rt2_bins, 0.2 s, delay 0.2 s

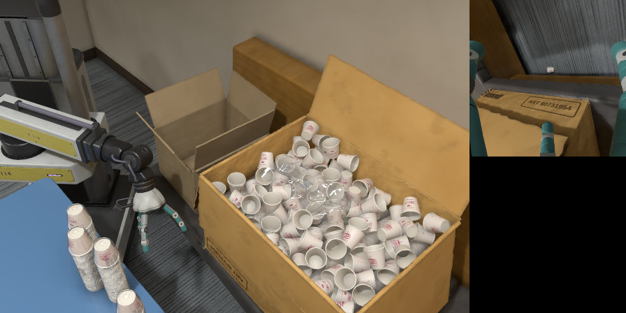R 333 479 174, 48 22 -85, -87 20 -45, 142, tips 0 -82 147, 71 41 147, -71 41 147. Camera 1126 744 1289, -72 -3 -70, -5 100 1

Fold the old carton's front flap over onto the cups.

0 110 125 121 130 150 109 0 128 128 128 128 128 128 128 128 128
